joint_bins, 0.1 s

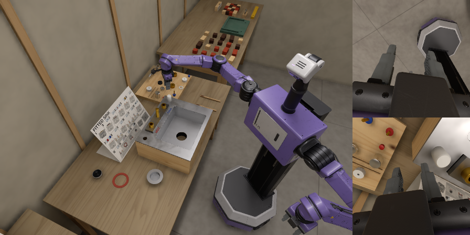R joints 86 93 100 74 48 119 -49, 391 -671 253, 0 0 -100, 16 99 0, 33. L joints 155 101 52 128 -14 -157 101, 340 399 327, 0 0 -100, 0 -100 0, 51. Torso joints 765. Base. Camera 884 439 1323, -30 -58 -76, -89 45 0

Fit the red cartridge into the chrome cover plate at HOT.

124 131 122 125 138 114 101 91 129 129 126 128 126 129 127 138 130 128 128 128
